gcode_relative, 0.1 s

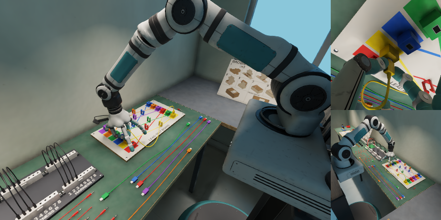R 610 92 817, -18 -13 -98, -21 -96 16, 63, tips 0 -7 145, 112 -36 129, 4 19 149, -54 75 145, -111 -36 129. Base. Camera 162 532 1367, 41 -74 -54, -85 -52 7

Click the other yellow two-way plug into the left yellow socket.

G91 G1 X-0.2 Y-0.2 Z-0.8 A0.0 B0.0 C0.0 S48.3
